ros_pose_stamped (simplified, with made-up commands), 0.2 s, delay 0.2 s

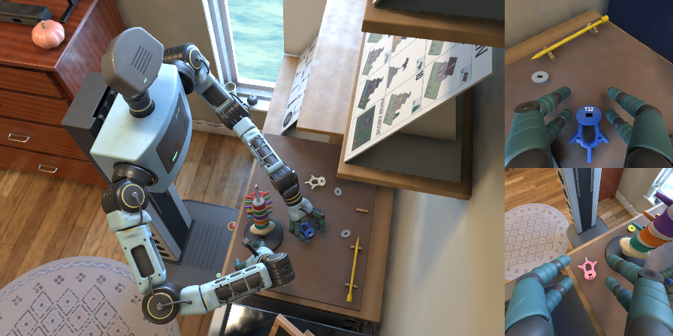R 370 -225 935, -51 30 -81, 50 87 0, 49, tips 19 -33 131, 19 32 131, -19 32 131, -19 -33 131. L 532 -57 808, 52 -44 -73, -65 -76 0, 50, tips 19 33 131, 19 -33 131, -19 -33 131, -19 33 131. Base. Camera 589 -631 2257, -19 47 -87, 97 24 -8
right_pose: {position: {x: 0.3696, y: -0.2252, z: 0.9351}, orientation: {x: -0.246, y: -0.918, z: -0.082, w: 0.299}}
right_gripper: {position: 0.0490}
right_thumb: {thumb_x: 0.0190, thumb_y: -0.0328, thumb_z: 0.1310}
right_index: {index_x: 0.0186, index_y: 0.0324, index_z: 0.1309}
right_middle: {middle_x: -0.0186, middle_y: 0.0324, middle_z: 0.1310}
right_ring: {ring_x: -0.0186, ring_y: -0.0325, ring_z: 0.1312}
left_pose: {position: {x: 0.5324, y: -0.0573, z: 0.8079}, orientation: {x: 0.873, y: -0.321, z: 0.345, w: 0.125}}
left_gripper: {position: 0.0503}
left_thumb: {thumb_x: 0.0186, thumb_y: 0.0334, thumb_z: 0.1314}
left_index: {index_x: 0.0186, index_y: -0.0332, index_z: 0.1312}
left_middle: {middle_x: -0.0186, middle_y: -0.0329, middle_z: 0.1313}
left_ring: {ring_x: -0.0186, ring_y: 0.0331, ring_z: 0.1311}
base: {forward: 0.0000, left: 0.0000, turn_left: 0.000}

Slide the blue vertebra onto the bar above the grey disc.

right_pose: {position: {x: 0.3697, y: -0.2251, z: 0.9354}, orientation: {x: -0.246, y: -0.918, z: -0.082, w: 0.299}}
right_gripper: {position: 0.0491}
right_index: {index_x: 0.0186, index_y: 0.0326, index_z: 0.1310}
right_middle: {middle_x: -0.0186, middle_y: 0.0321, middle_z: 0.1310}
right_ring: {ring_x: -0.0186, ring_y: -0.0321, ring_z: 0.1306}
left_pose: {position: {x: 0.5321, y: -0.0576, z: 0.8023}, orientation: {x: 0.873, y: -0.321, z: 0.346, w: 0.125}}
left_gripper: {position: 0.0369}
left_thumb: {thumb_x: 0.0186, thumb_y: 0.0214, thumb_z: 0.1313}
left_index: {index_x: 0.0186, index_y: -0.0212, index_z: 0.1312}
left_middle: {middle_x: -0.0186, middle_y: -0.0219, middle_z: 0.1313}
left_ring: {ring_x: -0.0186, ring_y: 0.0212, ring_z: 0.1311}
base: {forward: 0.0000, left: -0.0001, turn_left: 0.000}
